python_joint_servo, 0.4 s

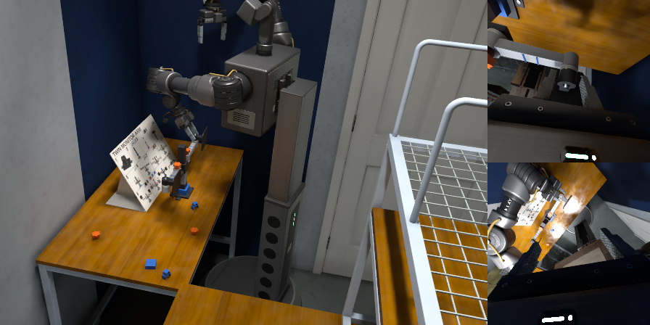R joints 159 15 -105 113 -61 62 -140, 330 -81 1481, 0 0 -100, -40 -92 0, 110. L joints 82 -10 -113 66 -65 34 5, 402 -72 997, -53 -15 -84, 27 -96 0, 43. Torso joints 917. Base. Camera -619 1626 2013, 35 -79 -50, -89 -44 7
right.servo_j([2.780, 0.257, -1.833, 1.967, -1.061, 1.091, -2.444])
right.gripper.move(0.110)
left.servo_j([1.430, -0.180, -1.972, 1.148, -1.129, 0.598, 0.081])
left.gripper.move(0.043)
torso.move(0.917)
base.move(0.000, 0.000, 0.000)

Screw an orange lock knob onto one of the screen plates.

right.servo_j([2.779, 0.256, -1.834, 1.966, -1.061, 1.091, -2.445])
left.servo_j([1.460, -0.197, -2.061, 1.000, -1.139, 0.713, -0.035])
left.gripper.move(0.047)
